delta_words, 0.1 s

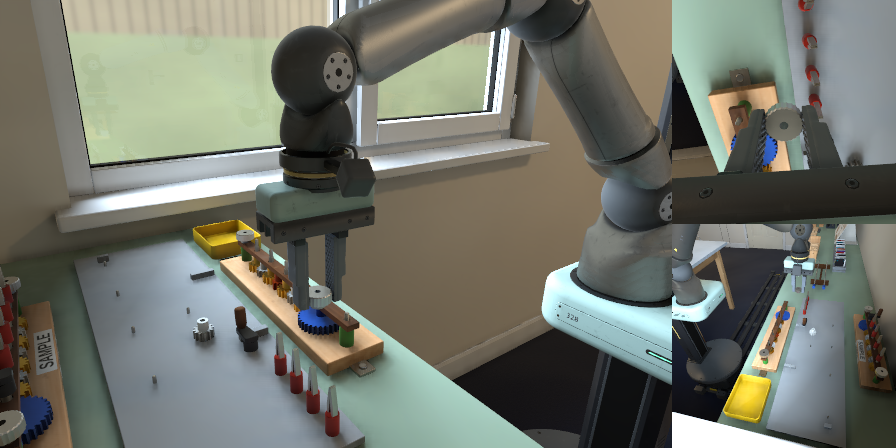R -20 231 439, 0 100 0, -87 0 -50, 28. Camera 1143, 0 33 94, 100 0 0

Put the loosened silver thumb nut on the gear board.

R left 16 down 2 near 21 cw 26 close 28
